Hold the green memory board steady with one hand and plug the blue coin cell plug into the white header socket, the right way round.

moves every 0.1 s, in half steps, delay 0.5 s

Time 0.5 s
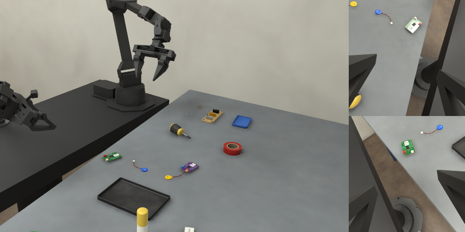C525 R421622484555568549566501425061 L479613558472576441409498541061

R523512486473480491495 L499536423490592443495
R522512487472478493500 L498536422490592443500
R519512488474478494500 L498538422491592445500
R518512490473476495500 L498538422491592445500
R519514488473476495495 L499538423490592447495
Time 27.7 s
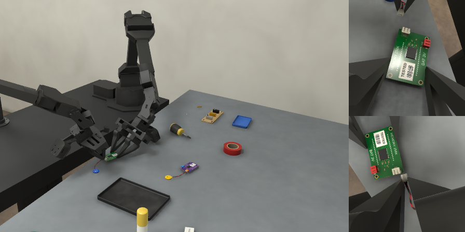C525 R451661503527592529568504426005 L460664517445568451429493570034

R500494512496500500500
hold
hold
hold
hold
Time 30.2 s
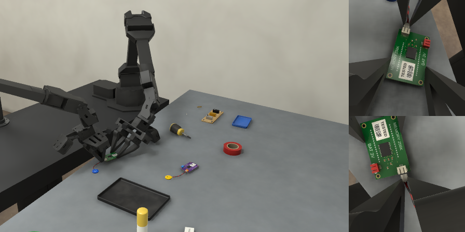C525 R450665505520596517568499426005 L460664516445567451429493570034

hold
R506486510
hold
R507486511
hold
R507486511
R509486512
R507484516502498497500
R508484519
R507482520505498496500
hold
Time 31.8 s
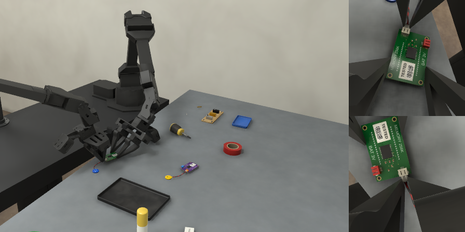C525 R450665506519597517568499426005 L460664516445567451429493570034

L486476489
hold
hold
R506482522504498493500 L482474487
R508480526 L478472487
hold
R508480526506498494500
L478472487492504502500
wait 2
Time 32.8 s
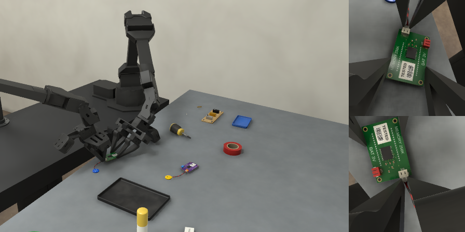C525 R450665506520597517568499426005 L460664517445567451429493570034

R508474514504498493500 L489478491495502501500
R507470504502500492510 L498482496496502500500
R506468501 L500484496
R506468501501500494500 L500484496497500498500
L502484497497500498500
hold
R506462501505500491500
R506456501507500488500
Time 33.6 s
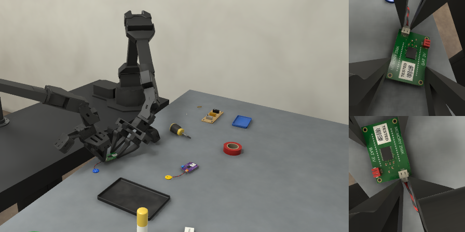C525 R450665506520597516568498426015 L460664517445567451429493570034

R504454500510500487500
R506450501511500486500
R506450501513500487500
hold
R507454500509500489500
hold
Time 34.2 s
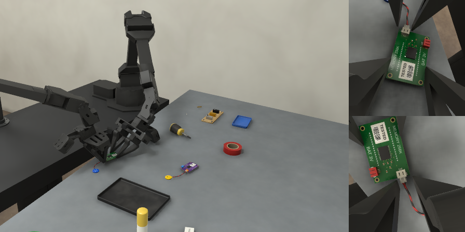C525 R450665505520597516568498426015 L460664517444567451429493570034

hold
R511452502506500490500
hold
R511452504509500489500
hold
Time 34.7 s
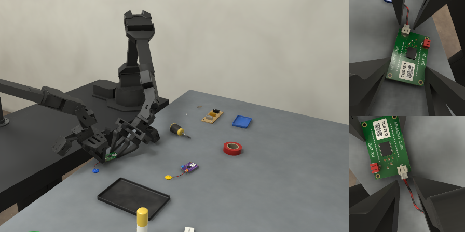C525 R449665505522596519568499427015 L460664517445567451429493570034

R511450504509502489500
R511450504509502489500
R511450504
hold
hold
hold
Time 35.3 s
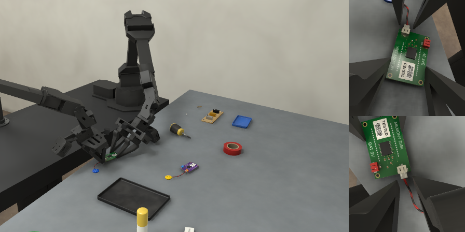C525 R449665505523595521568500427015 L460664517445567451429493570034

R510452503506500490497
hold
R510452503505500491497
hold
R511454502505500491497
hold
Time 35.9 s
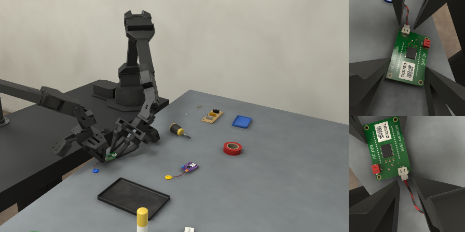C525 R450665506523595522568500427015 L460664517445567451429493570034

R510454503
hold
hold
R510454503505502491506
hold
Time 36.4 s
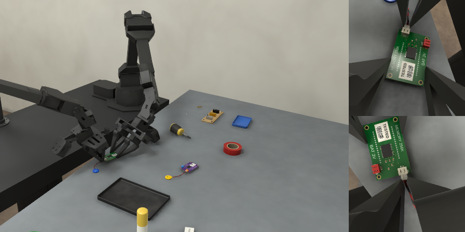C525 R450665506523595522568500427005 L460664517445567451429493570034

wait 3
R509464505504500493490 L499482495
R508472507502500492500 L495480492496502500500
R508476510 L493480491
R508480514501498494500 L490478489
R509482517503498495500 L487476490493502500500
R509484520 L486474489
hold
hold
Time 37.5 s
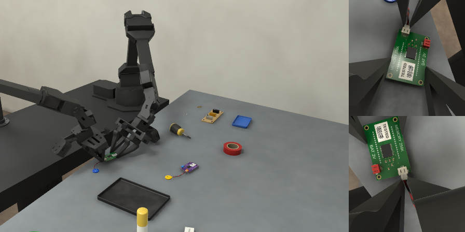C525 R450665506523595522568500426005 L460664517445567451429493570034

hold
R508478514 L489478491
R507474511504500493500 L491478492496502500500
R510474515 L487478490
R509474520 L485476491495502501500
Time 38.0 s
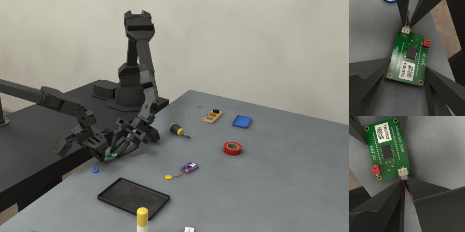C525 R450665506524595521568500426005 L460664517445567451429493570034

R510476522505498491500 L481474489493504500500
R511478528 L478472487
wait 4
R511474528 L474470485492504502500
R512470530508498491500 L470470484
hold
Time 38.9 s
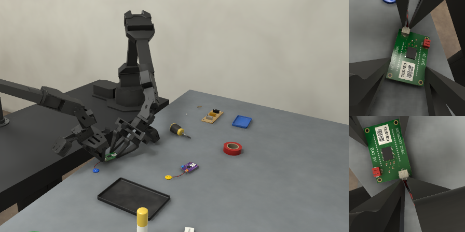C525 R450665506524595521568499426005 L460664517444567451429493571034

hold
R513468533 L468468483
R514466534509498489500 L465466481491506504500
R515464537 L462466482
R517462538510496487500 L460466481
hold
hold
R510466522506498490500 L478474489493504500500
R506468506502500492500 L496484495496502500500
R503472502501500494500 L499486497
R503474499500500496500 L502486497497500498500
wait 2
R503474499502500497510
R503474499502500497508
hold
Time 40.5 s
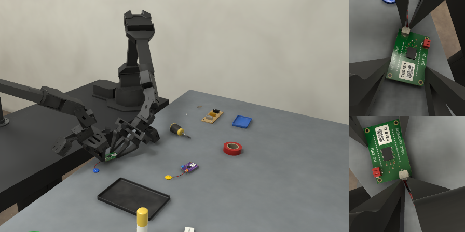C525 R450665506524595520568499426005 L460664517444567451429493571034

hold
hold
hold
R506464501507500492500
R511456502508500491500
R512454503511502490500
